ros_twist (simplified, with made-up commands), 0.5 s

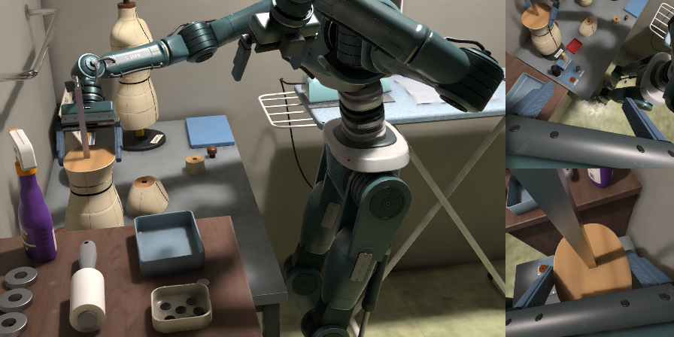R 603 123 272, 2 71 -70, 100 -4 -1, 107. L 255 335 509, 20 -53 -82, -93 -35 0, 109. Base. Camera 449 1514 872, -12 -90 -42, -99 15 -3

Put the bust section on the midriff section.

right_twist: {linear: {x: -0.001, y: -0.015, z: 0.011}, angular: {x: 0.00, y: 0.00, z: 0.00}}
right_gripper: {position: 0.110}
left_twist: {linear: {x: 0.016, y: -0.016, z: 0.005}, angular: {x: 0.01, y: 0.00, z: 0.01}}
left_gripper: {position: 0.109}
cmd_vel: {linear: {x: 0.000, y: 0.000}, angular: {z: 0.000}}
